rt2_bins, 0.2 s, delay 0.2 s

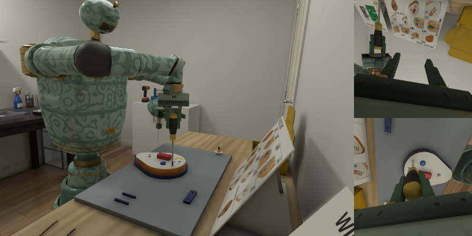R 477 -28 975, 3 -1 -100, -91 -42 -2, 29. L 406 170 968, 87 -49 -6, 49 87 0, 56. Base. Camera 795 -705 1150, -40 90 -19, 91 42 4

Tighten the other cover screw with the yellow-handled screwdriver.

0 128 129 128 129 128 41 211 128 128 128 128 128 128 124 128 128 128
